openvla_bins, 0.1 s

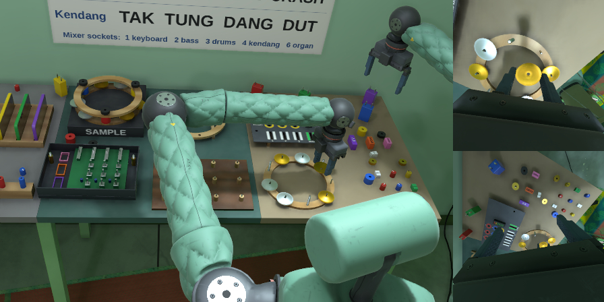R 495 -222 1635, -10 73 67, 66 56 -51, 110. L 301 45 1618, -10 74 67, 46 63 -63, 50. Base. Camera 1166, 10 -74 -67

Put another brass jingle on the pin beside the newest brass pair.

128 128 128 128 128 128 255 136 133 132 129 127 127 98 128 128 128
